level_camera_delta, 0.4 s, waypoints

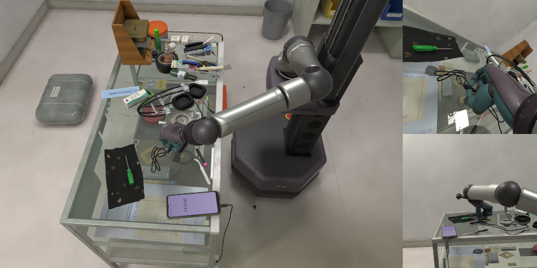R -103 854 552, -8 100 6, -81 -10 58, 0, tips 17 35 106, 19 56 108, 7 45 64, -10 41 57, -22 41 52. Camera 1631, 0 81 58, 100 0 0

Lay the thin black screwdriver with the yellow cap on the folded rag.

R406483474499449499499t501503498i501496498m500500500r500500500l500500500
